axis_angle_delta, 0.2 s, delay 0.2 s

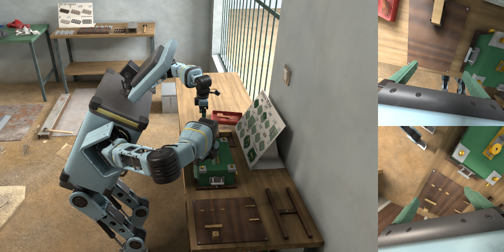R 441 -216 198, 0 1 -100, 67 74 0, 110. L 453 280 171, 1 1 -100, 6 -100 -1, 110. Base. Camera 352 -1317 1089, 1 85 -52, 100 -2 0

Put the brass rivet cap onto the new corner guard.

done
